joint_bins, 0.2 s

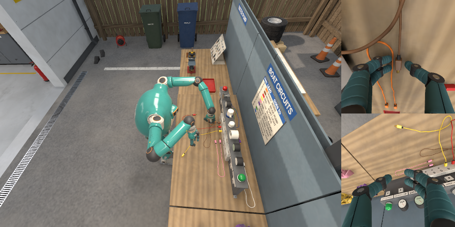R joints 98 109 -53 125 111 -100 -27, 339 -369 1153, 21 -9 -97, 33 94 -1, 27, tips 0 -22 145, 12 21 146, -12 21 146. L joints 109 26 -114 77 102 -64 68, 509 67 818, 4 21 -98, -100 2 -4, 27, tips 0 23 145, 12 -21 145, -12 -21 146. Torso joints 466. Base. Camera 278 -928 2197, -11 61 -78, 99 8 -7

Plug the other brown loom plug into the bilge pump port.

128 128 128 128 128 128 128 55 128 128 128 128 128 128 128 128 128 128 128 128 129 128 128 129 11 128 119 125 128 134 126 128 135 125 128 128 128 128
